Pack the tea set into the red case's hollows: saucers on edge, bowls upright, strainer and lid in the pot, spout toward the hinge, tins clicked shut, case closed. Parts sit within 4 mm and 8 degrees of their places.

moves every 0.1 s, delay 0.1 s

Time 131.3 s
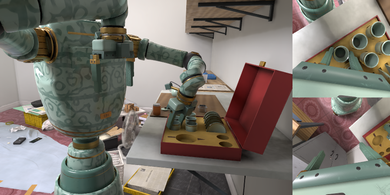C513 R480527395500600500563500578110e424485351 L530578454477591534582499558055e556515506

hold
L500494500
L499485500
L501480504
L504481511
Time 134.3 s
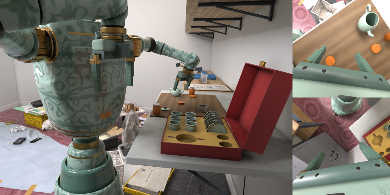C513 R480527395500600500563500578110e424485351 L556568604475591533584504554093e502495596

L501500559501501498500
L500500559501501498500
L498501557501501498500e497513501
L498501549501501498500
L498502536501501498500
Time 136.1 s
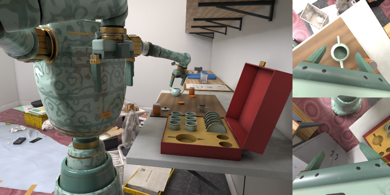C513 R480527395500600500563500578110e424485351 L555569639479591534585500552093e501501597

L500516501
L499518500
L499518500
L500517500
L500513500e503509499
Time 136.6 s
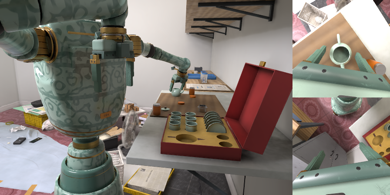C513 R480527395500600500563500578110e424485351 L555578640479591535586500551093e503503596

L500509500500500500469e499507498
Le499502499
L500500499
hold
L500498500
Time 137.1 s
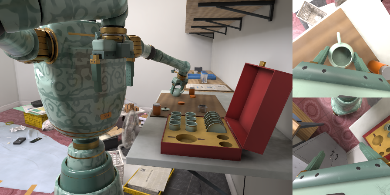C513 R480527395500600500563500578110e424485351 L555582640479591535586500551073e504506596

L500491496
L501483490500499500500
L502479478500498500500
L503479464499497500500
L504480452499496500500
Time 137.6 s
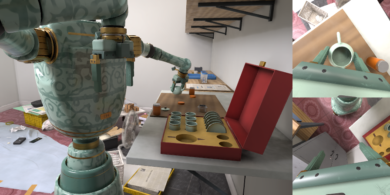C513 R480527396500600500563500578110e424485351 L556575632479591535585500552073e501501597

L504483445500495500500e502488500
L503488442500495501500e508490498
L502492441499496501500e510490497
L500495440499496501500e513492496
L498496439499495501500e518494494
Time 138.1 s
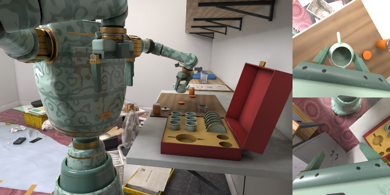C513 R480527396500600500563500578110e424485351 L558568602477591533581499559073e504495596

L497497439500495501500e521494492
L497498439500496501500e523498491
L496499439499496501500
L495500439499496501500
L493501439499496501500
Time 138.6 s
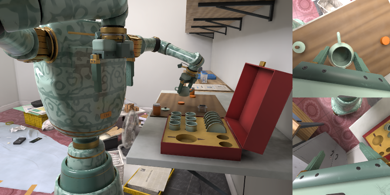C513 R480527395500600500563500578110e424485351 L557567569473591532576500565073e517494590

L492499439499495500500
L491498439499495500500
L491498440498496500500
L492497440498496500500
L491495439498496500500
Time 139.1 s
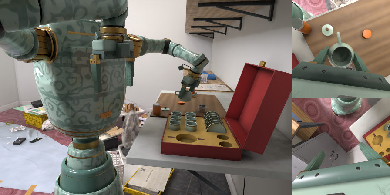C513 R480527395500600500563500578110e424485351 L554567536472592528571500571073e534499579

L491494439498496500500
L491494440499496500500e531510460
L491494440499496500500e530506455
L491494440499496500500
L489496441500496501500
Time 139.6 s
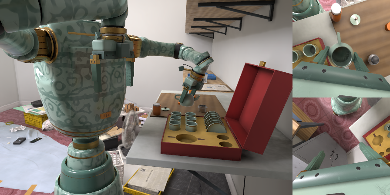C513 R480527395500600500563500578110e424485351 L550564503470592525566500575073e551504556

L488497441500496501500
L488498440500496500500
L488498440500496500500
L488498441500495500500
L488498441500495500500
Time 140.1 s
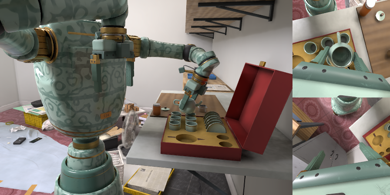C513 R480527395500600500563500578110e424485351 L544564474468591525560500580073e558505532

L487499440500496500500
L487501441499496500500e493506445
L489507444498495499500e489511450
L491513449498495500500
L494516463499496500500
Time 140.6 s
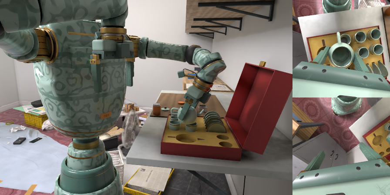C513 R480527395500600500563500578110e424485351 L538566439465591522553499585073e555509497

L496516477
L498510490499498499500
L500503497
hold
hold
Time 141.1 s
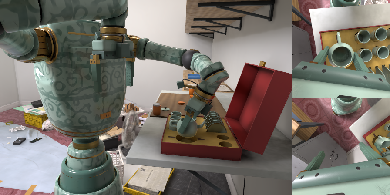C513 R480527395500600500563500578110e424485351 L537571430465591521550500587073e552512491

hold
hold
L499499501
hold
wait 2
L499501501501501502500
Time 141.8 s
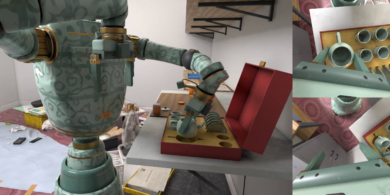C513 R480527395500600500563500578110e424485351 L537571430465591520550500587073e552512491

L499504501501501503500
L499511500
L499516500
L499514500
L500509500
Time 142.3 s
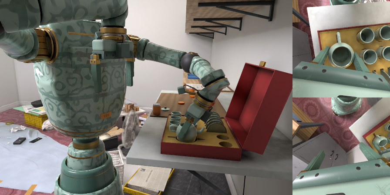C513 R480527395500600500563500578110e424485351 L536577431462590522550500586073e551515490

hold
hold
hold
L500500501500500500511
hold
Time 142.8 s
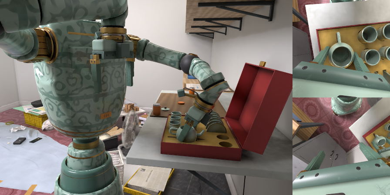C513 R480527395500600500563500578110e424485351 L536579431463590522550500586076e551517490

hold
hold
L499493500
L499482500
L504473505499499500500
L510470513499498501500
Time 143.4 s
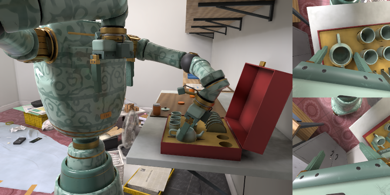C513 R480527395500600500563500578110e424485351 L537574431463590521550500586084e552512492

L518477525499497501500
L526489537499497501500
L528499546499496501500
L527505552500495501500
L523506556501495501492e504504553
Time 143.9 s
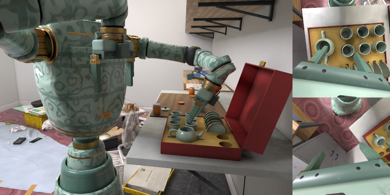C513 R480527395500600500563500578110e424485351 L548567449460590516544503590084e559509514

L518504558501495502500
L516502559501495501495
L516500560501494501500
L517500560501494500496
L519502559501495500500
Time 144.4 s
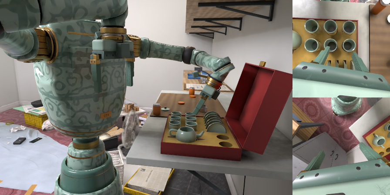C513 R480527395500600500563500578110e424485351 L558568481457590512534504594067e555508544

L520503558501496500495
L521505558501495499500
L522506558502495499500
L522506558502495499500
L521506557501495498500
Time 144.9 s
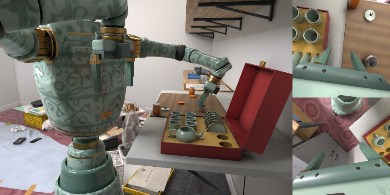C513 R480527395500600500563500578110e424485351 L569571513457590509525502597062e547505564

L520505556501495497500
L516504548501496498500
L512503536501497498500
L507502522501498499500
L503501509
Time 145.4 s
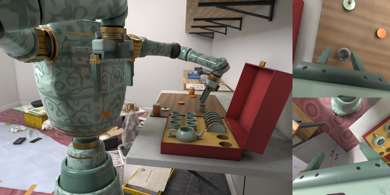C513 R480527395500600500563500578110e424485351 L578573539460591507517500599062e541503572

hold
hold
hold
hold
L500506499500500499500
L500512498
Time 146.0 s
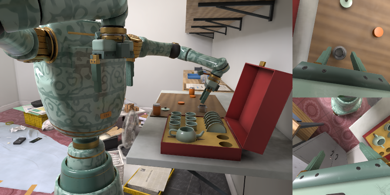C513 R480527395500600500563500578110e424485351 L578573540459591507517500599062e541503572

L500511499
L500508500
L499507500
L499507500500500500469
L500504500
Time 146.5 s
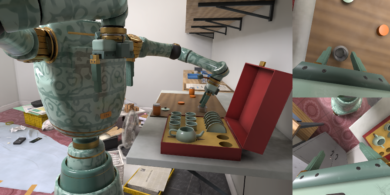C513 R480527395500600500563500578110e424485351 L578579539460591507517500599056e542505570

hold
hold
L500499500
L499492497
L498483491
L495478478
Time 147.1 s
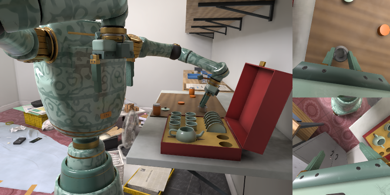C513 R480527395500600500563500578110e424485351 L578578538460591507517500599041e542504571

L492477466
L490477455
L488477450499500500500
L487477448
L486478447
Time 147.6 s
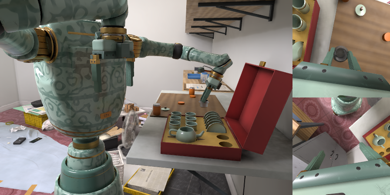C513 R480527395500600500563500578110e424485351 L574565516461592507517500599041e547504563

L486482446
L487485445
L488490444
L488494443
L487498443
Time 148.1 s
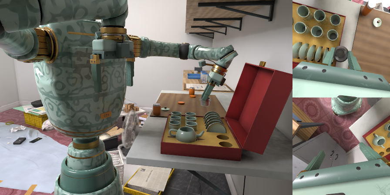C513 R480527395500600500563500578110e424485351 L567557485461592507517500599041e556504543

L486500444
L482501445499500501500
L479501446
L477501446
L475501448
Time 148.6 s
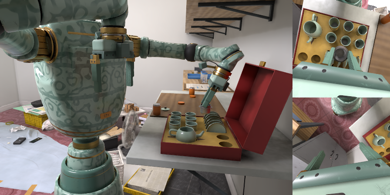C513 R480527395500600500563500578110e424485351 L558557454460591507517500598041e559505517

L473503450
L474505454
L479505464
L486504476
L493503488
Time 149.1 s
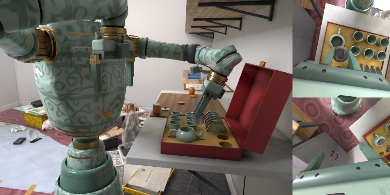C513 R480527395500600500563500578110e424485351 L546559431460591507517500598041e556506499

hold
hold
hold
L490500503500500499500
L480501505
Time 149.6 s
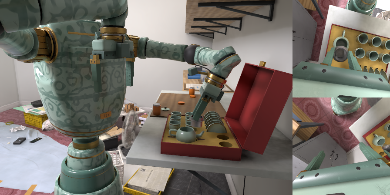C513 R480527395500600500563500578110e424485351 L544560428460591507517500599041e555506497

L480502505
L486504504501500500500
L492508502
L497512501500500500500
L500514500
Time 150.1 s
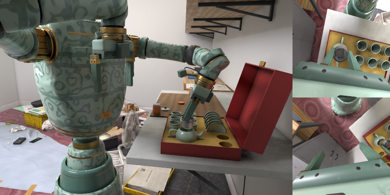C513 R480527395500600500563500578110e424485351 L536563430461592507517499599041e555509498

L500514500
L500512500
L500508500
L500504500
hold
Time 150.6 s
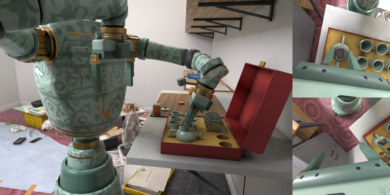C513 R480527395500600500563500578110e424485351 L536569430461592507517500599041e555512498

hold
hold
L499499501500500500512
hold
hold
hold
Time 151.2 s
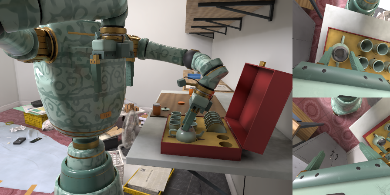C513 R480527395500600500563500578110e424485351 L536569430461592507517500599053e555512498

L500495501
L500487503
L501484511500499500500
L501488522500497501500
L501494535500496501500
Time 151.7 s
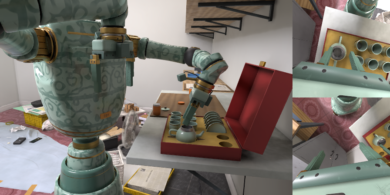C513 R480527395500600500563500578110e424485351 L537564435461592506515500599053e557509504

L502498548500494501500
L501502556501493502496
L500504559501493502500
L499506559500493502500
L498506559500493501500
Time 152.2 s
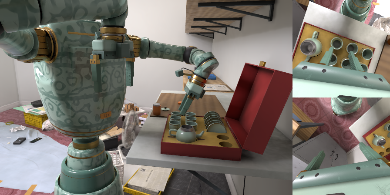C513 R480527395500600500563500578110e424485351 L537565461459591501504500600049e558508529

L497505560501493501492
L496505559501493501500
L495505559501493501493
L495505559501493501500
L494505559501493501500
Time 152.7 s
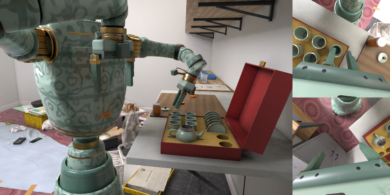C513 R480527395500600500563500578110e424485351 L534568496458591494488501599034e543503569

L492506559501492500500
L491507559501492500500
L491508558500492500500
L491510556500492499500
L490512554501492499500e454481523
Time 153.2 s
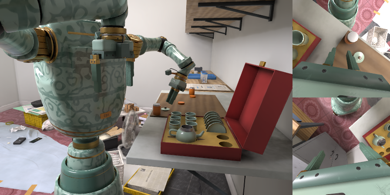C513 R480527395500600500563500578110e424485351 L530572525459591488474501597034e523494587

L490511546502494499500e462487516
L493509534501495499500
L496506520
L498502508501499500500
hold
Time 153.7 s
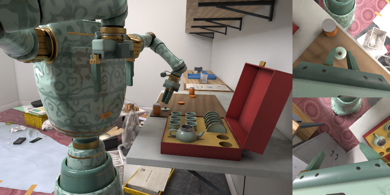C513 R480527395500600500563500578110e424485351 L526576543462591485465501594034e504487595

hold
L501506499
L501513499
L501513499
L500509500
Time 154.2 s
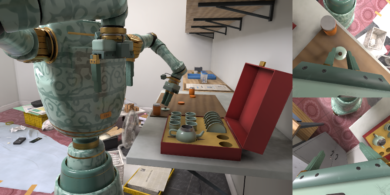C513 R480527395500600500563500578110e424485351 L526581543462591486465500594034e507488594

L499508500
L500507500500501500466
L500504500
L500501500
hold
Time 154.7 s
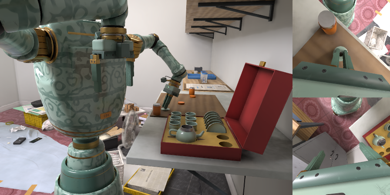C513 R480527395500600500563500578110e424485351 L526583543462591486466500594012e509489594

L500499500
L501492497
L502483492e494499503
L504479480
L507479467
L511481457
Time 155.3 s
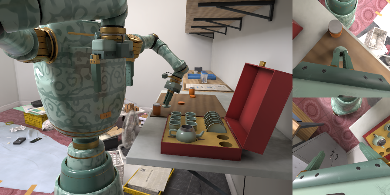C513 R480527396500600500563500578110e424485351 L528575534462591487466500594011e512490593

L512481451
L511482448
L510484446
L509488445
L509491445
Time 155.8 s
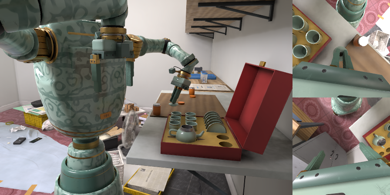C513 R480527395500600500563500578110e424485351 L535566506461591487466499594011e533499579

L508493445498500500500
L508496444e534513454
L508498444e531511451
L508499444500500499500
L506498444
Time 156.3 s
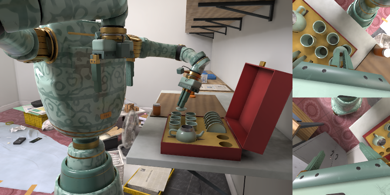C513 R480527395500600500563500578110e424485351 L540565475461591487467499594011e552507554

L506495444
L506493445
L505493445
L505493446499499499500
L504494450
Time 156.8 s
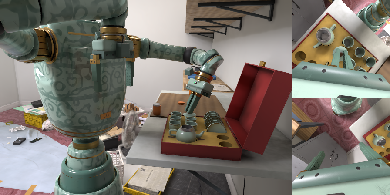C513 R480527395500600500563500578110e424485351 L543561444461591487467499594011e559509523

L503497461
L503500474
L502500488
L501500497500499500500
hold
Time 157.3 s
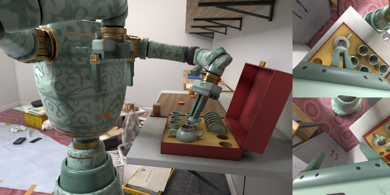C513 R480527395500600500563500578110e424485351 L544561431462591487466499594011e558508511

hold
L491501498
L482502495
L482503495
L486504497499500500500
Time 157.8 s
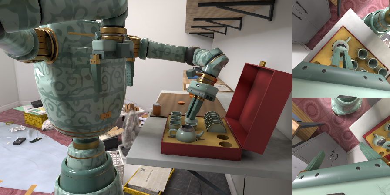C513 R480527395500600500563500578110e424485351 L539562430462591487466499594011e558509509

L492507498
L498509500
L500509500
L500507500
L499504500
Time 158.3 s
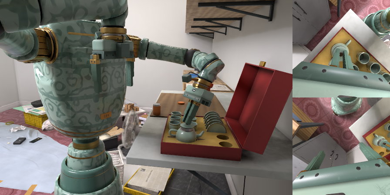C513 R480527395500600500563500578110e424485351 L537566429462591486466500594011e558512509

hold
hold
L500499501500500500513
hold
hold
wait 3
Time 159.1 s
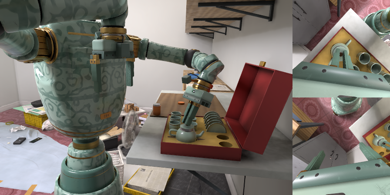C513 R480527395500600500563500578110e424485351 L537566429462591486465500594011e558512509

L500498501
L501492503500501499500
L502485508500503499500
L506486519500507499500
L512492533500511499500
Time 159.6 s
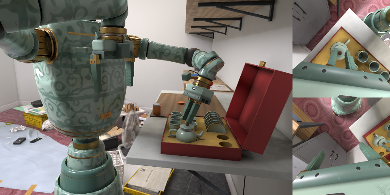C513 R480527395500600500563500578110e424485351 L538562432462592487469501595024e559509513

L516498546500516498500
L519503556500520498500
L519506560500522498500
L518508561500522498504
L517510561500522498500
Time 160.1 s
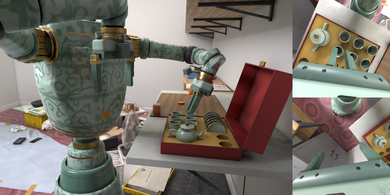C513 R480527395500600500563500578110e424485351 L547563459463593498502502600024e558508535

L518510561500522498500
L518510561500522498500
L518510561501522498508
L517510562501522498500
L517508562501523498504
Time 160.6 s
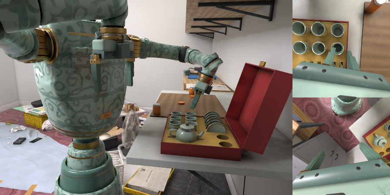C513 R480527395500600500563500578110e424485351 L556568493469594511542503591036e550507557

L516507562502523498500
L516506562503522498504
L516505563503522499500
L516504563503523499505
L516503563504523499500
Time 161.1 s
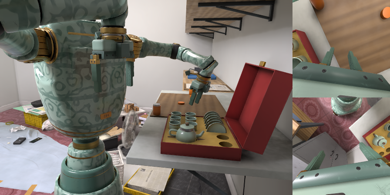C513 R480527395500600500563500578110e424485351 L565572527479594525576500565049e538502575

L516502563504523499504
L516500563504523499500
L516499562505523499507
L516498562505523499500
L516498562505523500500
